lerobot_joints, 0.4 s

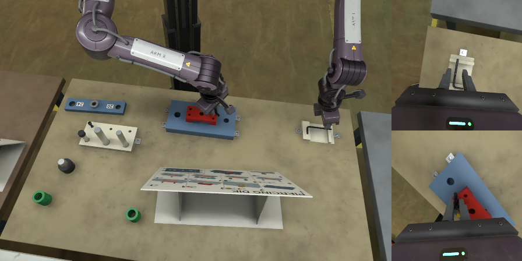R joints 64 21 -95 84 -68 -13 -59, 412 -15 79, -10 16 -98, 46 -87 -19, 12. L joints 68 36 -95 57 -65 -25 1, 575 364 70, 11 32 -94, 94 -34 0, 26. Torso joints 914. Base. Camera 888 -227 902, -45 13 -89, 29 96 -1
{"right_j1.pos": 64.3, "right_j2.pos": 21.0, "right_j3.pos": -94.7, "right_j4.pos": 84.4, "right_j5.pos": -67.8, "right_j6.pos": -13.0, "right_j7.pos": -58.7, "right_grip.pos": 11, "left_j1.pos": 67.7, "left_j2.pos": 36.2, "left_j3.pos": -95.3, "left_j4.pos": 57.3, "left_j5.pos": -64.9, "left_j6.pos": -25.2, "left_j7.pos": 0.7, "left_grip.pos": 24, "t1.pos": 914.1, "forward.pos": 0.0, "left.pos": 0.0, "turn_left.pos": 0.0}

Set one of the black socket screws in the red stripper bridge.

{"right_j1.pos": 57.8, "right_j2.pos": 21.3, "right_j3.pos": -85.6, "right_j4.pos": 83.1, "right_j5.pos": -73.0, "right_j6.pos": -18.9, "right_j7.pos": -12.9, "right_grip.pos": 0, "left_j1.pos": 67.7, "left_j2.pos": 36.0, "left_j3.pos": -95.2, "left_j4.pos": 57.3, "left_j5.pos": -65.0, "left_j6.pos": -25.3, "left_j7.pos": 0.9, "left_grip.pos": 24, "t1.pos": 914.1, "forward.pos": 0.0, "left.pos": 0.0, "turn_left.pos": 0.0}
